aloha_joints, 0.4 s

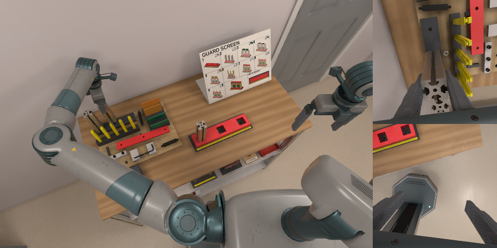R joints 108 47 -74 136 -60 100 -87, 380 -202 379, 0 0 -100, 0 -100 0, 128. L joints 107 67 -117 74 -88 85 -60, 586 660 195, -6 13 -99, -91 -41 0, 40. Torso joints 791. Base. Camera 24 229 1084, 46 3 -89, 1 -100 -3
[1.875, 1.165, -2.047, 1.297, -1.533, 1.487, -1.043, 0.31, 1.889, 0.828, -1.300, 2.374, -1.049, 1.748, -1.514, 1.00, 0.791, 0.000, 0.000, 0.000]

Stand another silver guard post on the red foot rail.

[2.047, 1.145, -2.017, 1.352, -1.508, 1.686, -0.991, 0.23, 1.889, 0.829, -1.299, 2.374, -1.049, 1.749, -1.516, 1.00, 0.791, 0.000, 0.000, 0.000]
